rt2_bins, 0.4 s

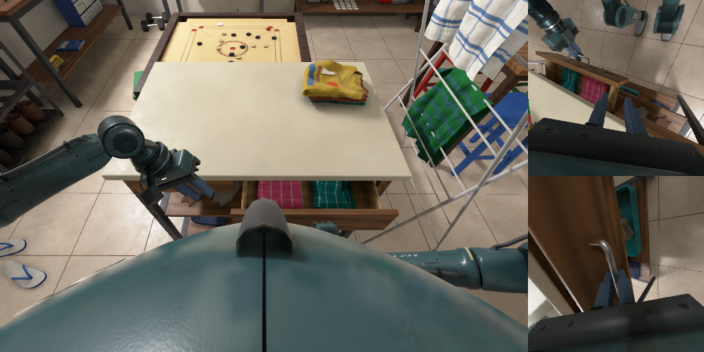R 363 -136 694, 65 12 -75, -76 -1 -65, 10. L 389 145 868, -1 -46 -89, 0 89 -46, 28. Base. Head 0 55. Camera 101 0 1351, 57 0 -82, 0 -100 0

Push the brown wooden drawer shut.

0 159 128 129 128 105 128 255 128 128 128 128 128 128 190 128 128 128 128 128
